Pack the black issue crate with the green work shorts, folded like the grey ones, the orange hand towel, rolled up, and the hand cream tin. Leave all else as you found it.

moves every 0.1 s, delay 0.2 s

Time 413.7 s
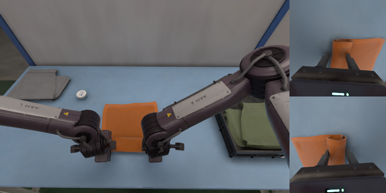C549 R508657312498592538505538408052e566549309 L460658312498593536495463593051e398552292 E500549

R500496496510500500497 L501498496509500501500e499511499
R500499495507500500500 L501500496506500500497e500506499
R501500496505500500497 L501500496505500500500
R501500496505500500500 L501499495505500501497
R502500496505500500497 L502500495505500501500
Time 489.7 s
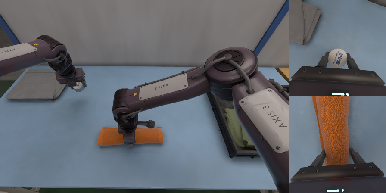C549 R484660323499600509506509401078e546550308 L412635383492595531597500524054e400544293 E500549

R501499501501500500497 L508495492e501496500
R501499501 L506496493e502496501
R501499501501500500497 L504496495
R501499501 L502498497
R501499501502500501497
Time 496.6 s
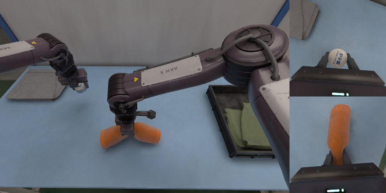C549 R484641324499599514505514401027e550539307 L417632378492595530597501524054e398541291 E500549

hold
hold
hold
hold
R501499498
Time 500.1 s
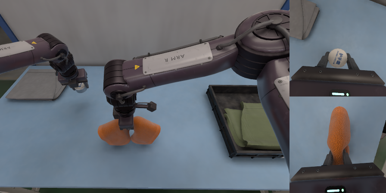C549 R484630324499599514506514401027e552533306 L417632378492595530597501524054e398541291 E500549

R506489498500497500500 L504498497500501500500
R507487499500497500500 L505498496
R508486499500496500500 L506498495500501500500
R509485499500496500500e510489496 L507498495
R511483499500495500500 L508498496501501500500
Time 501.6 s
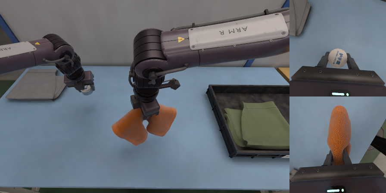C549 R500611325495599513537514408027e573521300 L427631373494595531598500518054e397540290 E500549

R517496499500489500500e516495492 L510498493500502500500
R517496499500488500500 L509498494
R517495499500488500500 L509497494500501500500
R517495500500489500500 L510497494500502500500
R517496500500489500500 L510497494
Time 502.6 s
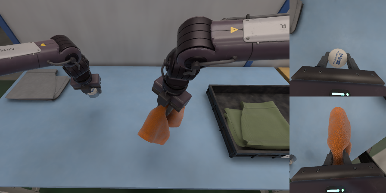C549 R518607326489599509573514433026e591518291 L437629368495595531599501512054e397538290 E500549

R518497500500489499500 L509498494500502500500
R518497500500489499500 L509498494
R518497501500488500500 L509498494501501500500e505496503
R519498501500488500508 L510497494501502500500
R520498501501489500500 L509497494500502500500
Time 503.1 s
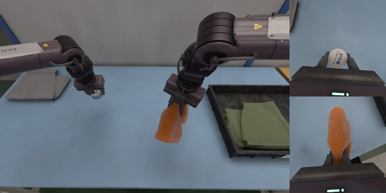C549 R527605327488599507586514450025e599519286 L441628365497595531600501509054e398538290 E500549

R520497500501489500500e509499490 L509498494
R519498500500489500500e507498491 L509498494500501500500
R518498501500489500500 L509498494500502500500
R518498501500489500500 L508498495500502500500
R518498501500490499500 L507498495
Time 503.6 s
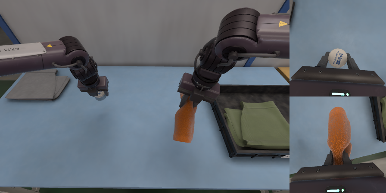C549 R538605328486599504594514470025e605519280 L446628362497595532600501506054e399536291 E500549

R516498501500491499500 L507498495500501500500
R514499500500492500500 L506498495
R513499500500493500500 L505498495500501500500
R512499500500493500508 L505498496
R511499500500494500500 L505498497500501500500
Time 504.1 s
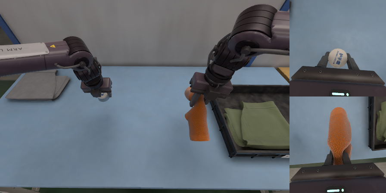C549 R547604329486599501598514488025e609520276 L451627360498595531600501503054e400536291 E500549

R509499500501495500500 L504499497
R507499500501496499500 L503499497500501500500
R506499500500496499500 L502498497
R504499500500497500500 L501498497
R502499499 L501499498
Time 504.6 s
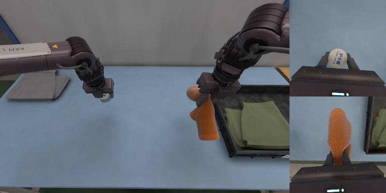C549 R552604330486599500599514498024e611520274 L453627359499595531600501502054e400536292 E500549

hold
hold
hold
hold
L499499499
R498499499 L498499499
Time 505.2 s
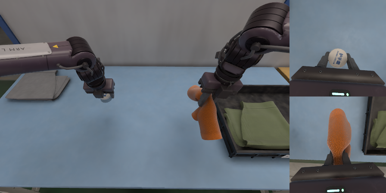C549 R554604330486599500599514501024e612520274 L454626359499595531600501501054e401536292 E500549

hold
hold
L499499499
hold
hold
hold
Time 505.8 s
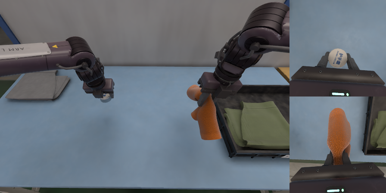C549 R553604330486599500599514501024e611520274 L453627359499595531600501501054e400536292 E500549

hold
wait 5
B501495500
B502488500
B503482501
B504476501
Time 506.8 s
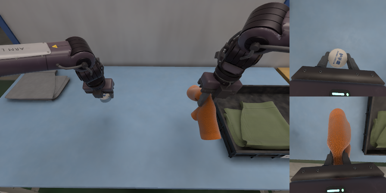C549 R554604330486599500599514501024e612520274 L453627359499595531600501501054e401536292 E500549

B506469500
B507463500
B507459500
B507455501
B508451501
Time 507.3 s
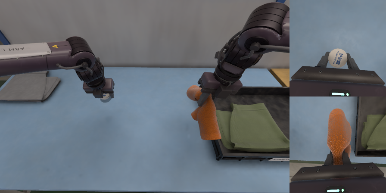C549 R554604330486599500599514501024e610520274 L453627359499595531600501501054e399536292 E500549

B509446501
B510442501
B511440501
B511438500
B511436500
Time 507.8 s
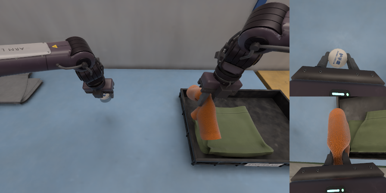C549 R554604330486599500599514501024e609520274 L453627359499595531600501501054e397536292 E500549

L500499498 B511435501
B511435501
B511436501
B511437501
B511438501
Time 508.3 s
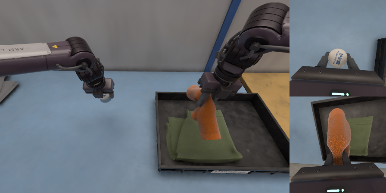C549 R553604330486599500599514501024e608520273 L453627359499595531600501501054e397536291 E500549

B510440501
B509443501
B509446501
B509450501
B508454500
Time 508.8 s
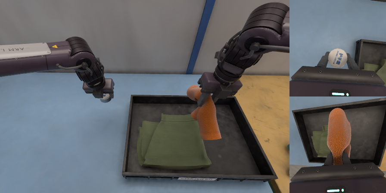C549 R553604330486599500599514501024e608520273 L453627359499595531600501501054e397536291 E500549

B507459500
B506464501
B505470501
B504476500
B503482500
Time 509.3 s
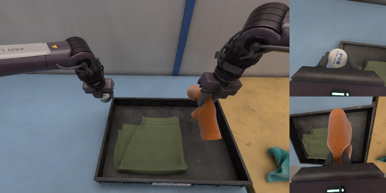C549 R553604330486599500599514501024e609520274 L453627359498595531600501501054e398536291 E500549

B502488500
B501494500
hold
hold
hold
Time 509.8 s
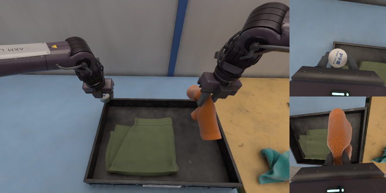C549 R553604330486599500599514501024e611520274 L453627359499595531600501501054e399536292 E500549

hold
hold
hold
hold
hold
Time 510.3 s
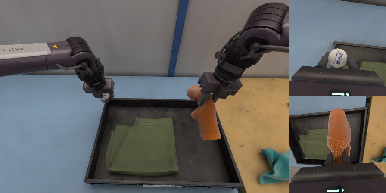C549 R553604330486599500599514501024e611520274 L453627359499595531600501501054e400536292 E500549

hold
hold
hold
hold
hold
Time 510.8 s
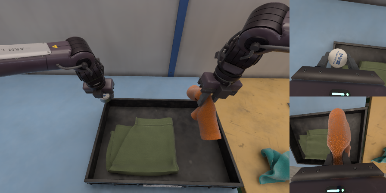C549 R553604330486599500599514501024e612520274 L453627359499595531600501501054e400536292 E500549

hold
hold
hold
hold
hold
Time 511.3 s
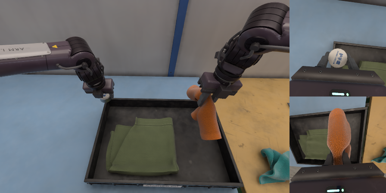C549 R553604330486599500599514501024e611520274 L453627359499595531600501501054e400536292 E500549

hold
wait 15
R499500498
R497501496
R496503495
R495504495500500501500
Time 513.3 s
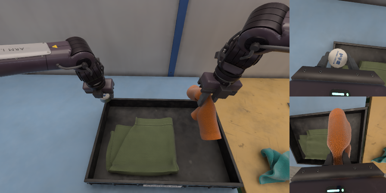C549 R553604330486599500599514501024e611520274 L453627359499595531600501501054e400536292 E500549

R494505494
R494506493500500501500
R494508493500500501500
R493509492500500502500
R493509492
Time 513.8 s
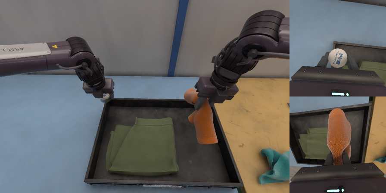C549 R551607327485599500599515500024e612522274 L453627359499595531600501501054e400536292 E500549

R495509493
R495509494500500501500
R496510494500500502500
R497510494
R498510494501500501500
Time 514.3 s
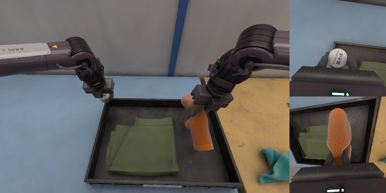C549 R547613324482598500598518500024e613525275 L453627359499595531600501501054e400536292 E500549

R498511494501500502500e502511502
R499511495e502513503
R499512495500500501500e501510504
R500512495
R500512496500500501500
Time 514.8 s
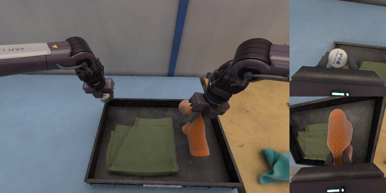C549 R546619322480598500598520500024e615529275 L453627359499595531600501501054e400536292 E500549

R500512496
R502511497
R503509498e502509501
R506507499e502510500
R510507499e503508498
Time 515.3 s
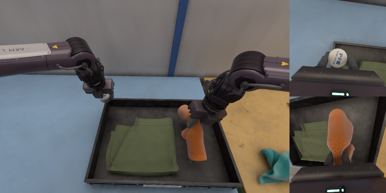C549 R547627320479598500598521500024e616533276 L453627359499595531600501501054e400536292 E500549

R512506500e503506497
R513506500500500499500e504506497
R513507500e501504499
R511507500500500498500e500503501
R509507500e500502501
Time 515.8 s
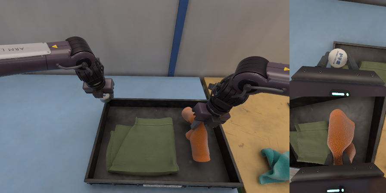C549 R552631320479598500598521500024e619538273 L453626359499595531600501501054e400536292 E500549

R508507500501500498500e499502502
R508507500501500498500e498503503
R507506500500500498500e498505504
R505505500500500498500e499507504
R503504500e498505504
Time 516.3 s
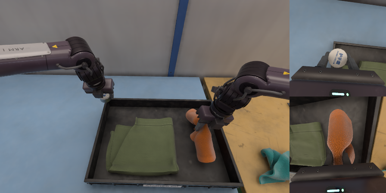C549 R558635321483598500598517499024e619539273 L453627359499595531600501501054e400536292 E500549

R503503500e497502504
R502502500500499499500e498502504
hold
hold
hold
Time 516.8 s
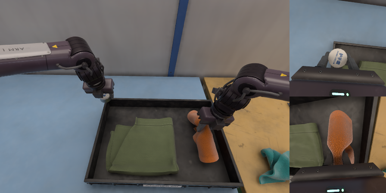C549 R560638322485599500599515500024e620541273 L453627359499595531600501501054e400536292 E500549

hold
hold
hold
hold
hold
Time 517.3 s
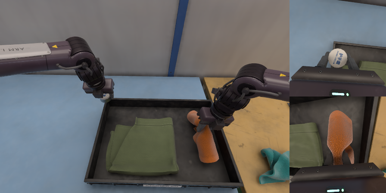C549 R560638322485599500599515500024e619542273 L453627359499595531600501501054e400536292 E500549

hold
hold
hold
hold
hold
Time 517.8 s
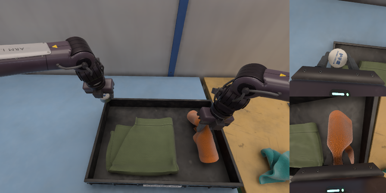C549 R560638322485599500599515500024e619541273 L453627359499595531600501501054e400536292 E500549

hold
hold
hold
hold
hold
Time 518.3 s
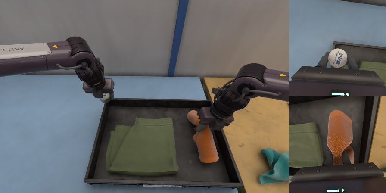C549 R560638322485599500599515500024e619541273 L453627359499595531600501501054e400536292 E500549

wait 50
R500500499
R501502499500500499500
R503504500500500498500
R504505501500500498500
R504506501501500498500
R504507500501500497500
R504507500500500497500
